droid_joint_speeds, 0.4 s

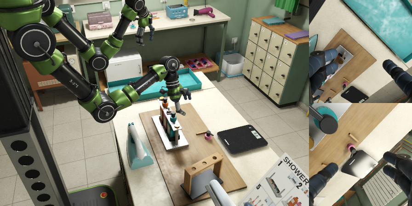R joints -17 21 90 -25 -113 -38, 640 -102 243, 49 13 -86, 52 75 41, 70, tips 0 -44 146, 12 43 147, -12 43 147. L joints 2 26 121 -24 -111 -159, 555 278 434, 0 0 -100, 79 62 0, 69, tips 0 44 146, 12 -43 147, -12 -43 147. Torso joints 832. Base. Camera 236 -1040 1006, 21 78 -59, 96 -28 -3

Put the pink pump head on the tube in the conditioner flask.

[0.24, 0.13, -0.22, 0.97, -0.01, 1.30, 0.44, 0.000, 0.000, 0.000, 0.000, 0.000, 0.000, 0.000, 0.000, 0.000, 0.00, 0.00, 0.00, 0.00, 0.00, 0.00, 0.44, 0.000, 0.000, 0.000, 0.000, 0.000, 0.000, 0.000, 0.000, 0.000, 0.000, 0.000, 0.000, 0.000]
